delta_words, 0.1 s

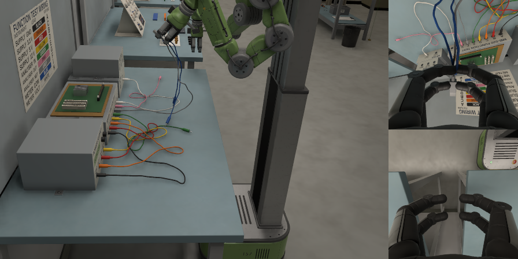R 43 695 2141, 0 100 0, 6 0 -100, 20, tips 19 -18 131, 18 18 131, -18 18 130, -18 -18 131. L -102 445 1495, -55 81 20, -34 0 -94, 0, tips 20 8 130, 18 -2 127, -18 -12 132, -18 12 133. Base. Camera 781, 2 49 87, 100 -5 0

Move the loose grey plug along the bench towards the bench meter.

R right 0 tipaway 0 close 1t500500500i500500500m500500500r500499500 L right 1 down 35 away 28 tipnear 2 cw 5 tipright 4t499482485i500524480m500536470r500464469 B500500500
